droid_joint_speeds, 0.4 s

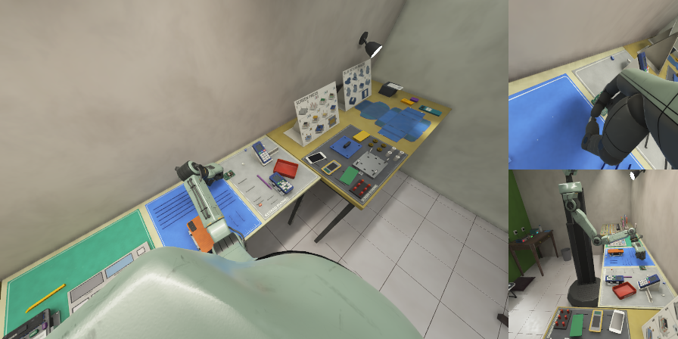R joints -73 25 84 -32 -90 58, 352 559 37, -1 1 -100, 99 17 -1, 2, tips 22 40 129, 25 69 131, 8 54 76, -14 51 68. Torso joints 614. Base. Head 40 52. Camera 88 49 805, 47 40 -78, 64 -76 0

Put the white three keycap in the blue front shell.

[0.35, -0.21, 0.38, 0.00, -0.11, -0.14, 1.00, 0.000, 0.000, 0.000, 0.000, 0.000, 0.000, 0.000, 0.000, 0.000, 0.000, 0.000, 0.000, 0.000, 0.000, 0.000, 0.000, 0.00, 0.00]
